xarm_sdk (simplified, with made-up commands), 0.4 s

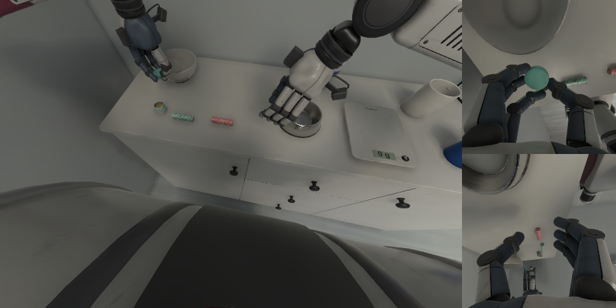R 555 -36 104, -5 44 -90, -100 1 6, 50, tips 0 -35 145, 23 33 147, 0 33 146, -23 33 147. L 629 318 100, 1 3 -100, -35 -94 -3, 30, tips 0 20 143, 23 -23 147, 0 -28 147, -23 7 140. Camera 244 13 405, 45 9 -89, 20 -98 0
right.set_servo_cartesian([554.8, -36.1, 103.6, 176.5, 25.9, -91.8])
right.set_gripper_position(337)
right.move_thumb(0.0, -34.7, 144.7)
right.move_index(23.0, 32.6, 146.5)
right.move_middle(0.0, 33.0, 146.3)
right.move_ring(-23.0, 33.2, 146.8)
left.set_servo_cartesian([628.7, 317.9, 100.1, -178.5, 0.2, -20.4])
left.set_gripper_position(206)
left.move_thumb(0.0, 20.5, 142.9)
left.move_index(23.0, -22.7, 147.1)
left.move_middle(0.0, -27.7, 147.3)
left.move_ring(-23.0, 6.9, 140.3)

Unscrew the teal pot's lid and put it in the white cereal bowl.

right.set_servo_cartesian([554.5, -36.3, 103.8, 176.4, 25.9, -91.8])
right.set_gripper_position(335)
right.move_thumb(0.0, -35.0, 145.0)
right.move_middle(0.0, 32.6, 146.2)
right.move_ring(-23.0, 33.4, 146.8)
left.set_servo_cartesian([713.3, 313.1, 99.6, -176.1, 0.0, -20.4])
left.set_gripper_position(101)
left.move_thumb(0.0, -10.6, 125.9)
left.move_index(23.0, 2.8, 136.6)
left.move_middle(0.0, -0.2, 137.8)
left.move_ring(-23.0, 11.0, 137.2)
